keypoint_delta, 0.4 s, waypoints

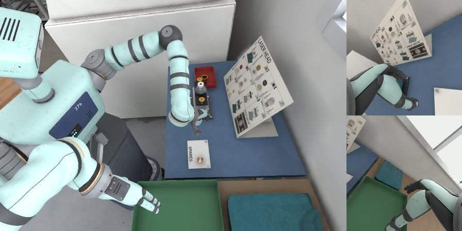R -133 450 82, 0 100 0, 91 0 -41, 81, tips 13 -10 103, 18 89 104, 3 90 105. L 49 674 416, 0 100 0, -71 0 -71, 54, tips 13 -6 105, 18 -72 105, 3 -73 105. Base. Camera 801, -9 82 57, 99 11 0

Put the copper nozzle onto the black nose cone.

R499500500 L488551413539501480463501521t500500500i500499500m500500500 B500500500
